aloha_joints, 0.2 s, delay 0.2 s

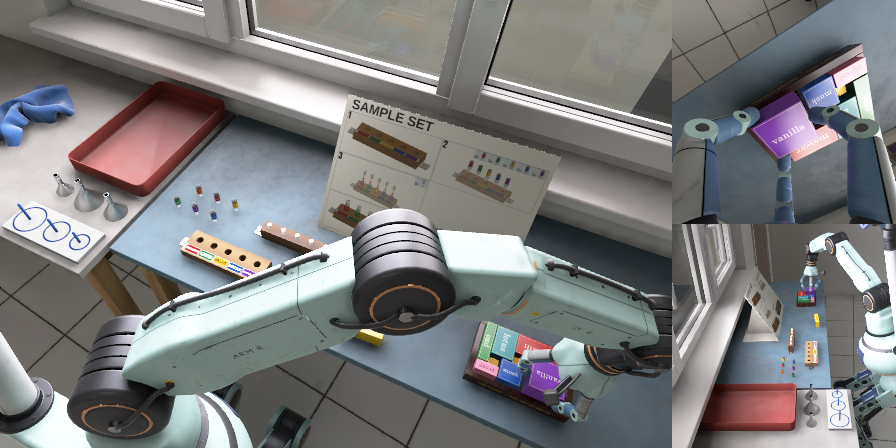R joints 64 49 62 18 70 -102, 281 -548 62, 7 13 -99, 86 50 13, 65, tips 0 -40 146, 34 19 146, -37 22 146. Torso joints 153. Base. Camera -130 -317 830, 57 24 -78, 41 -91 2
[1.120, 0.854, 1.081, 0.317, 1.221, -1.776, 0.46, 0.000, -0.040, 0.146, 0.034, 0.019, 0.146, -0.037, 0.022, 0.146, 0.153, 0.000, 0.000, 0.000]

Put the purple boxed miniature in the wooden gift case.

[1.131, 0.851, 1.095, 0.352, 1.209, -1.811, 0.35, 0.000, -0.035, 0.146, 0.028, 0.016, 0.145, -0.030, 0.018, 0.145, 0.153, 0.000, 0.000, 0.000]
